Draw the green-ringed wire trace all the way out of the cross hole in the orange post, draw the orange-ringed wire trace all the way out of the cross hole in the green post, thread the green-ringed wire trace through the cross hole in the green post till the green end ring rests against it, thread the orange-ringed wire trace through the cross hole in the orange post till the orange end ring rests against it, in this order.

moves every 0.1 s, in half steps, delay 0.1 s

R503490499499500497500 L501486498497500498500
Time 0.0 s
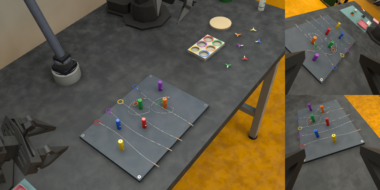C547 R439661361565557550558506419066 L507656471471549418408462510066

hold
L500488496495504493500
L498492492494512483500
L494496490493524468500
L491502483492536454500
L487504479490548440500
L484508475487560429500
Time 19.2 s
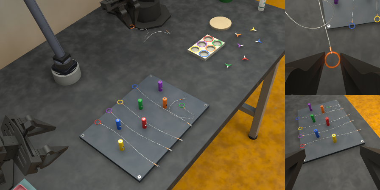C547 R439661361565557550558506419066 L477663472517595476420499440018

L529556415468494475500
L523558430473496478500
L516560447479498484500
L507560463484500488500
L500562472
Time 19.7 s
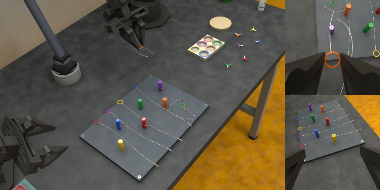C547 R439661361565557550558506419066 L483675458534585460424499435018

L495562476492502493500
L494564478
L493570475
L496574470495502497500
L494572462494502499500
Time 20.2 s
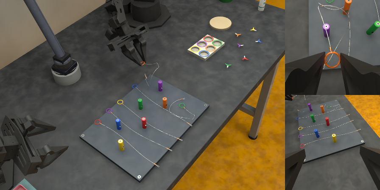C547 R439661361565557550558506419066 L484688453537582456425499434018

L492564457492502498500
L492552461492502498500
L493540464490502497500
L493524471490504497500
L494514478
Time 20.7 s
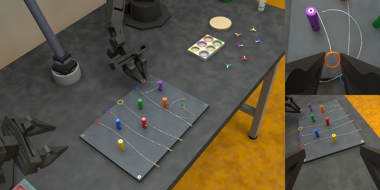C547 R439661361565557550558506419066 L483703448539580455425499434018

hold
L493496487496502500511
hold
L493490492
hold
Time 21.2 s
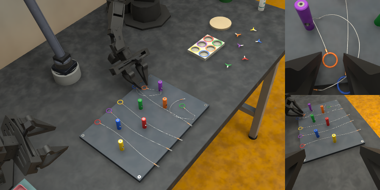C547 R439661361565557550558506419066 L483707446539579453424500435029

hold
hold
hold
hold
hold
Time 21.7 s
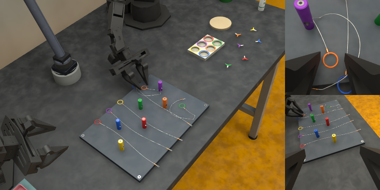C547 R439661361565557550558506419066 L483707446539579453424500435029

hold
hold
hold
hold
hold
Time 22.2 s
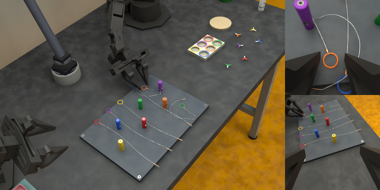C547 R439661361565557550558506419066 L483707446539579453424500435029

hold
hold
hold
hold
hold
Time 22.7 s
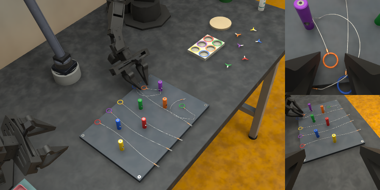C547 R439661361565557550558506419066 L483707446539579453424500435029

hold
hold
hold
hold
hold
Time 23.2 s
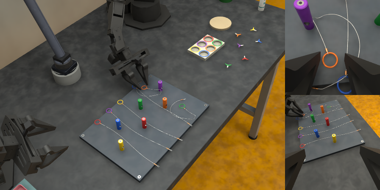C547 R439661361565557550558506419066 L483707446539579453424500435029

hold
hold
hold
hold
hold
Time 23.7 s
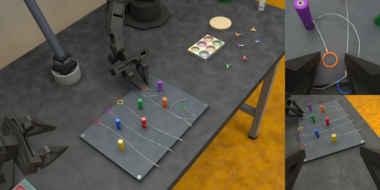C547 R439661361565557550558506419066 L483707446539579453424500435029

hold
hold
hold
hold
hold
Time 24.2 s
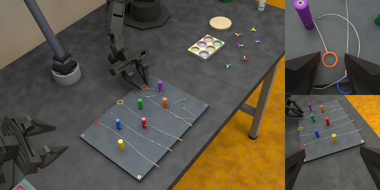C547 R439661361565557550558506419066 L483707446539579453424500435029

hold
hold
hold
hold
hold
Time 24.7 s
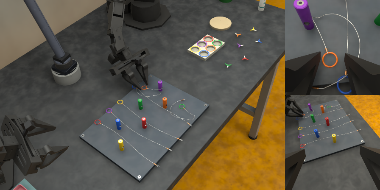C547 R439661361565557550558506419066 L483707446539579453424500435029

hold
hold
hold
hold
hold
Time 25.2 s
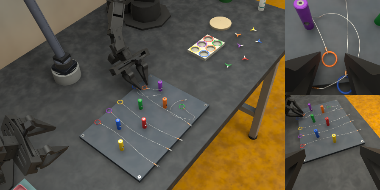C547 R439661361565557550558506419066 L483707446539579453424500435029

hold
hold
hold
hold
hold
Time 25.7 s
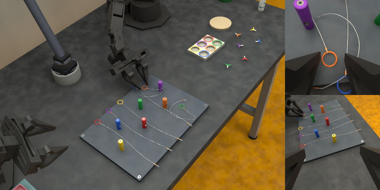C547 R439661361565557550558506419066 L483707446539579453424500435029

hold
hold
hold
hold
hold
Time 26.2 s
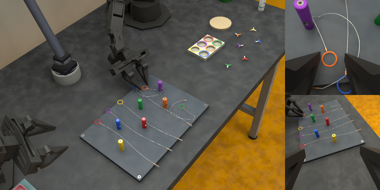C547 R439661361565557550558506419066 L483707446539579453424500435029

hold
hold
hold
hold
hold
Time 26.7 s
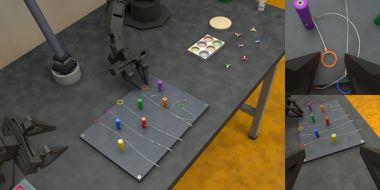C547 R439661361565557550558506419066 L483707446539579453424500435029

hold
hold
hold
hold
hold
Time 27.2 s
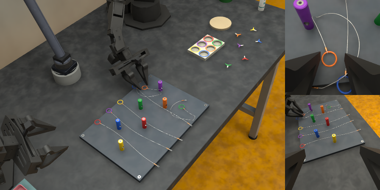C547 R439661361565557550558506419066 L483707446539579453424500435029

hold
hold
hold
hold
hold
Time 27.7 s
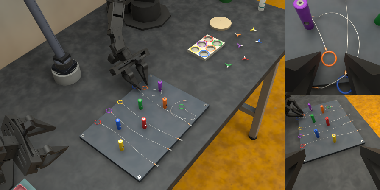C547 R439661361565557550558506419066 L483707446539579453424500435029

hold
hold
hold
hold
hold
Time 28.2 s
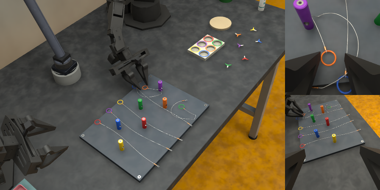C547 R439661361565557550558506419066 L483707446539579453424500435029

hold
hold
hold
hold
hold
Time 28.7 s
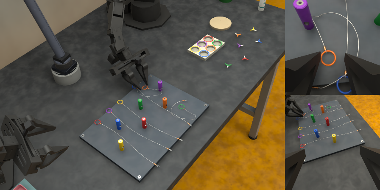C547 R439661361565557550558506419066 L483707446539579453424500435029

hold
hold
hold
hold
hold
